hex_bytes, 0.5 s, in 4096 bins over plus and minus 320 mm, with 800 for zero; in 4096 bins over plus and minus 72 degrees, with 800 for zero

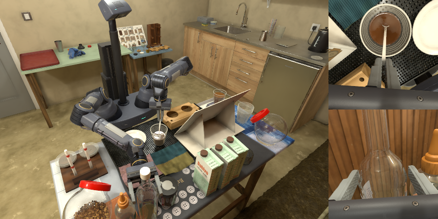R -57 631 369, 29 5 -95, -96 1 -29, 86. L -18 640 821, 0 100 -2, -99 0 16, 5. Base. Camera 782, 0 58 82, 100 0 0

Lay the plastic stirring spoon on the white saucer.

81280761A8047E77FC31F6FC80F6C17F89FC800F17800800800
